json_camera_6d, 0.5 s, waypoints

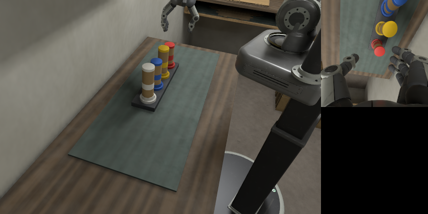R 83 -379 1110, -12 73 67, -99 -16 -1, 89, tips 0 -57 176, 30 56 178, 0 56 178, -30 56 178. Base. Camera 720, 5 -74 -67
{"arm": {"position": [0.083, -0.379, 1.110], "rotation": [-0.103, 0.665, -0.739, -0.987, -0.160, -0.006], "gripper": 0.089, "thumb": [0.000, -0.057, 0.176], "index": [0.030, 0.056, 0.178], "middle": [0.000, 0.056, 0.178], "ring": [-0.030, 0.056, 0.178]}, "base": [0.000, 0.000, 0.000]}

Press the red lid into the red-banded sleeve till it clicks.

{"arm": {"position": [0.091, -0.378, 1.101], "rotation": [-0.104, 0.663, -0.742, -0.988, -0.155, 0.000], "gripper": 0.090, "thumb": [0.000, -0.057, 0.175], "index": [0.030, 0.056, 0.178], "middle": [0.000, 0.055, 0.178], "ring": [-0.030, 0.055, 0.177]}, "base": [0.000, 0.000, 0.000]}
